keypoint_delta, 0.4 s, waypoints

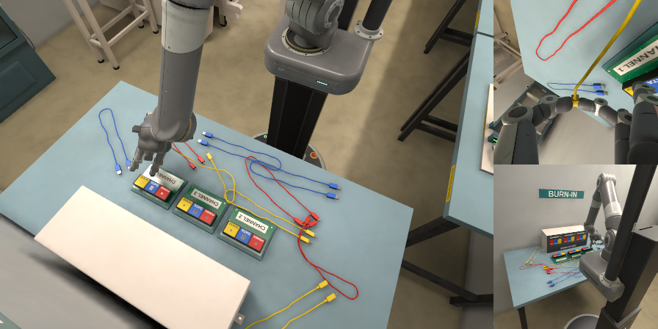R -315 713 486, -54 76 35, -5 39 -92, 7, tips 0 -17 157, 30 106 171, 0 13 160, -30 95 176. Base. Camera 839, 1 87 49, 100 -1 0

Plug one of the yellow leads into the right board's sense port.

R515490471484490493500494514t500510495i500493503m500482489r500500500 B500500500
